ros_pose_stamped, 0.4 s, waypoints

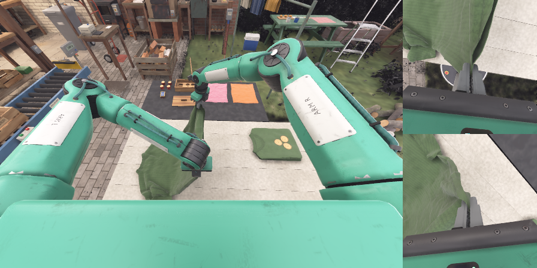R 746 13 352, 10 9 -99, 78 -63 2, 3. L 345 15 352, 14 -1 -99, -2 -100 0, 3. Base. Head 0 54. Camera 131 -1 915, 58 0 -81, 0 -100 0
right_pose: {position: {x: 0.7459, y: 0.0135, z: 0.3517}, orientation: {x: -0.899, y: -0.432, z: -0.063, w: 0.019}}
right_gripper: {position: 0.0027}
left_pose: {position: {x: 0.3449, y: 0.0152, z: 0.3520}, orientation: {x: 0.997, y: -0.011, z: 0.072, w: 0.003}}
left_gripper: {position: 0.0028}
base: {forward: 0.0000, left: 0.0000, turn_left: 0.000}
head: {pan: 0.001, tilt: 0.943}

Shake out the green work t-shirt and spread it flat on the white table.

right_pose: {position: {x: 0.7452, y: 0.0470, z: 0.3529}, orientation: {x: -0.895, y: -0.441, z: -0.068, w: 0.021}}
right_gripper: {position: 0.0000}
left_pose: {position: {x: 0.3444, y: 0.0381, z: 0.3516}, orientation: {x: 0.997, y: 0.002, z: 0.076, w: 0.002}}
left_gripper: {position: 0.0002}
base: {forward: -0.0018, left: -0.0128, turn_left: -0.028}
head: {pan: 0.000, tilt: 0.941}
